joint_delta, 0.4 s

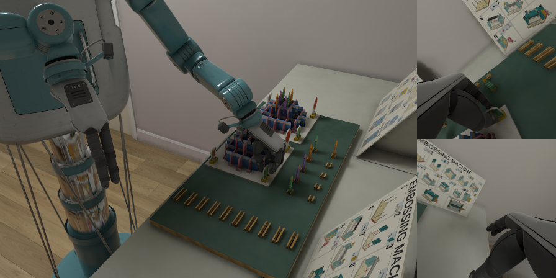R joints 93 12 -93 101 -127 87 -89, 473 19 329, 0 0 -100, 100 0 0, 96, tips 15 -12 123, 21 106 124, 4 106 125. L joints -10 31 6 102 8 -63 45, 381 454 65, 1 -3 -100, -79 -61 1, 2, tips 15 -34 124, 16 -59 126, 6 -44 72. Torso joints 457. Base. Camera 1008 -53 710, -73 38 -56, 48 88 -3

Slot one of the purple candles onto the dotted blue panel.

R500499500499500500500500 L499541531520553478472499t500499500i499500499m500500502
